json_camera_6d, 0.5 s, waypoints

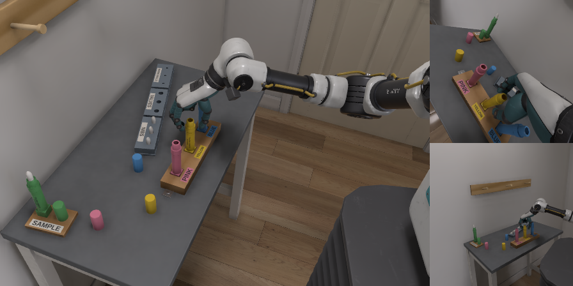R -61 -49 1052, -5 70 71, -100 3 -9, 36, tips 15 21 124, 23 72 125, 7 72 125, -10 40 66, -21 39 59. Base. Camera 833, 5 -70 -71
{"arm": {"position": [-0.061, -0.049, 1.052], "rotation": [0.087, 0.713, -0.696, -0.995, 0.029, -0.095], "gripper": 0.036, "thumb": [0.015, 0.021, 0.124], "index": [0.023, 0.072, 0.125], "middle": [0.007, 0.072, 0.125], "ring": [-0.010, 0.040, 0.066], "little": [-0.021, 0.039, 0.059]}, "base": [0.000, 0.000, 0.000]}

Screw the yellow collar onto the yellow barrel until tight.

{"arm": {"position": [-0.062, -0.049, 1.052], "rotation": [0.197, 0.701, -0.686, -0.979, 0.102, -0.177], "gripper": 0.032, "thumb": [0.015, 0.026, 0.124], "index": [0.023, 0.069, 0.125], "middle": [0.007, 0.067, 0.125], "ring": [-0.010, 0.040, 0.066], "little": [-0.021, 0.039, 0.059]}, "base": [0.000, 0.000, 0.000]}
